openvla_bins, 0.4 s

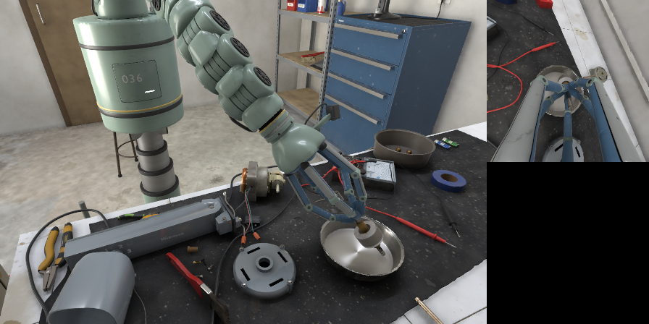R 201 90 523, 68 72 11, -57 62 -54, 1, tips 0 -3 190, 5 -2 191, 3 4 191, -7 9 192, -8 -3 190. Camera 466, -2 -85 -53

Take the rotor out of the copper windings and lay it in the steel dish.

121 136 136 128 128 128 80 128 128 128 128 128 128 128 129 128 128 128 128 127 128 129
